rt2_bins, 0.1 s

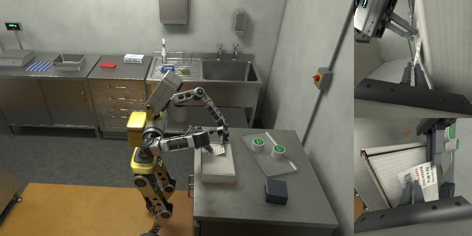R 403 3 95, 68 3 -73, 73 3 68, 8. L 482 47 109, -7 -100 -6, 43 2 -90, 10. Base. Camera 302 -1320 1308, -7 81 -59, 100 9 0

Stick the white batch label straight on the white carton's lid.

0 128 128 128 128 128 128 234 129 137 132 128 128 128 232 128 128 128
